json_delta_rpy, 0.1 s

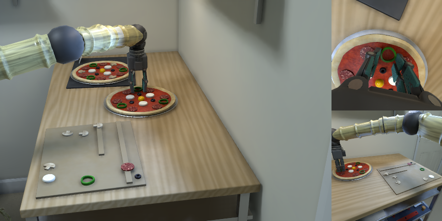R 827 258 34, -1 0 -100, 100 3 -1, 40. Camera 685 -1385 715, 14 89 -44, 99 -16 -1

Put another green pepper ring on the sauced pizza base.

{"arm": {"position": {"x": 0.3, "y": -0.2, "z": -0.4}, "grip": 0.43}}
